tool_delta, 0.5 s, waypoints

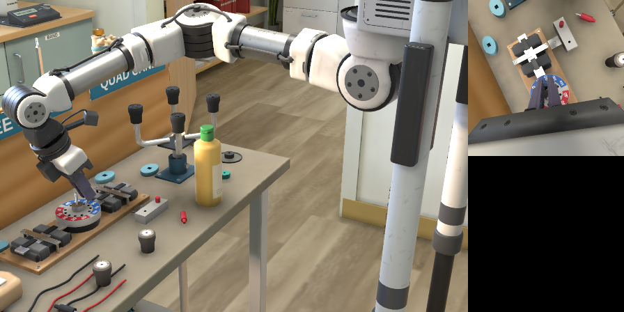R -291 571 1093, 30 90 31, 72 0 -70, 9. Base. Camera 641, 0 41 91, 100 1 0

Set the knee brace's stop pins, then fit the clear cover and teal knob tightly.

R493500515500500500492
